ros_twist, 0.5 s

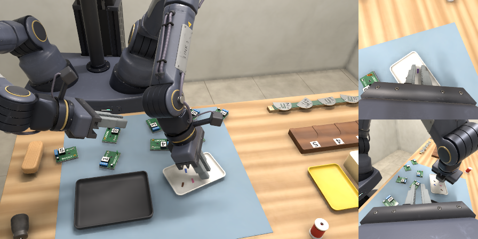R 470 161 139, -41 78 -48, 81 55 20, 13. L 520 365 28, 9 45 -89, 98 -20 0, 13. Camera 1014 278 636, -75 3 -67, 1 100 4

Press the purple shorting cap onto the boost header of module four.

right_twist: {linear: {x: 0.000, y: 0.000, z: 0.000}, angular: {x: 0.00, y: 0.00, z: 0.00}}
right_gripper: {position: 0.013}
left_twist: {linear: {x: 0.001, y: -0.001, z: -0.013}, angular: {x: 0.00, y: -0.01, z: -0.01}}
left_gripper: {position: 0.000}
